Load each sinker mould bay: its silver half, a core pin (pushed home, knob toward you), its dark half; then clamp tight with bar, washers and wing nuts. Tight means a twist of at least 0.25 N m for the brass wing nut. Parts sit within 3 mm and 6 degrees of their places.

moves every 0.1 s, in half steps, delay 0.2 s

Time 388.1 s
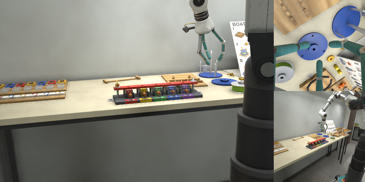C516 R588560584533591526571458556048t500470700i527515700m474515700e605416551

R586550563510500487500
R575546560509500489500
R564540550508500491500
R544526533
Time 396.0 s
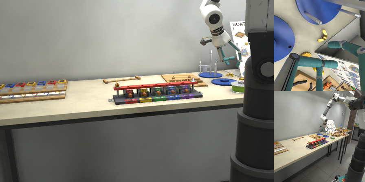C516 R610571601543584534566445551052t500537673i526515701m474515701e606426555

Ri503502499m497502499
Ri503502499m497502499
hold
hold
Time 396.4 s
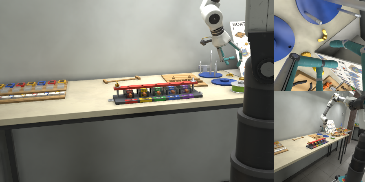C516 R610571601543584534566445551058t500537673i530517700m470518699e606426555

hold
R498516507500496500500
R497538518500490500500
R498556525500486500500
R501564528500484500500
R503562521
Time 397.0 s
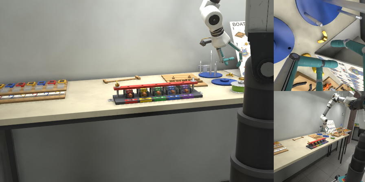C516 R610574603542584535565445553059t500537673i531518700m469518699e607431557

R506556516
R507538508
hold
hold
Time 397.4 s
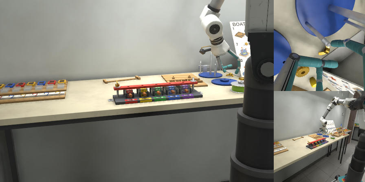C516 R610584607540584537562446557059t500537673i531518700m469518699e610441558

hold
hold
R500498497
hold
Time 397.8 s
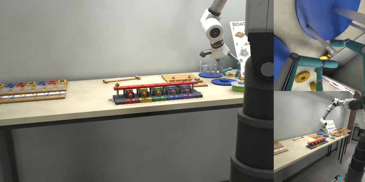C516 R610586607540584537561446557060t500537673i531518700m469518699e611442558

hold
Ri495497500m504497500
hold
Rm505497500
Ri496496500m504497501
Ri496495500
Ri496495500m504497501
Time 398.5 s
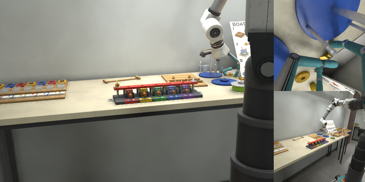C516 R610586607540584537561445557054t500537673i527516700m473516700e611442558

Ri496494500m505496500
Ri495494499m507495499
Ri494493498
R500502497
hold
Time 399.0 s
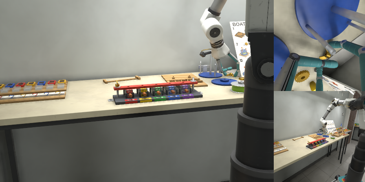C516 R610585608540584537561445557051t500537673i525514700m475515701e611442558

hold
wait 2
R500498497
R500494497
R500490497
